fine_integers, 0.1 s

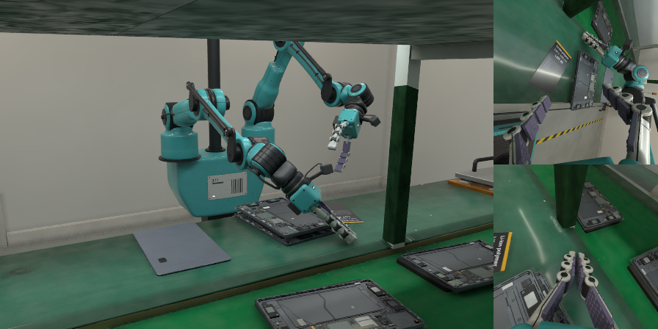R 911 -46 20, 47 58 -67, 77 -63 0, 3. L 674 96 145, 37 -64 -67, 39 -55 74, 100. Camera 1630 -668 403, -87 43 -22, 44 90 0
91079,-4590,2005,-23395,-11062,-10456,286,67420,9627,14488,22192,6667,2303,10002

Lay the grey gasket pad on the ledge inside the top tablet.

91055,-4623,2707,-23414,-11069,-10437,12,67518,9643,14311,22355,6472,2534,10000
